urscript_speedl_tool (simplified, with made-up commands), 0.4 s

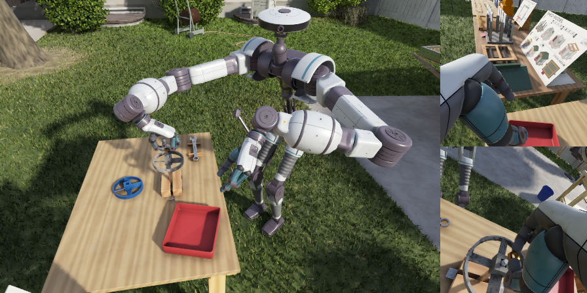R -227 692 907, 0 100 0, 100 0 1, 4, tips 24 39 133, 27 72 135, 9 55 79. L 14 618 649, -64 77 -8, -13 -1 99, 34, tips 21 -20 153, 22 -95 154, 8 -54 93. Base. Camera 1786, 0 59 81, 100 -1 0

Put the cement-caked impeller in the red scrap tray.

right: speedl(in_tool([0.004, 0.000, -0.003, 0.00, 0.00, 0.00]), a=5)
right: rq_move(255)
right: set_thumb([0.000, 0.000, 0.000])
right: set_index([0.000, 0.000, 0.000])
right: set_middle([0.000, 0.000, 0.000])
left: speedl(in_tool([0.000, 0.000, 0.000, 0.00, 0.00, 0.00]), a=5)
left: rq_move(182)
left: set_thumb([0.000, 0.000, 0.000])
left: set_index([0.000, 0.000, 0.000])
left: set_middle([0.000, 0.000, 0.000])
set_base([0.000, 0.000, 0.000])
